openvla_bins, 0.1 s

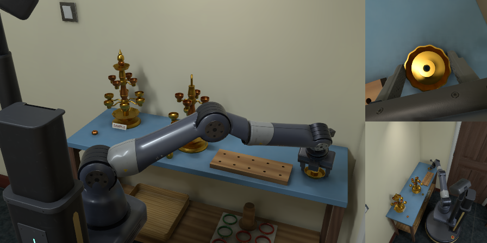R 468 172 1304, 24 56 79, 88 21 -42, 70. Base. Camera 774, -1 -89 -46

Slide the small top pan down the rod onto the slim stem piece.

128 125 127 128 128 128 140 128 128 128
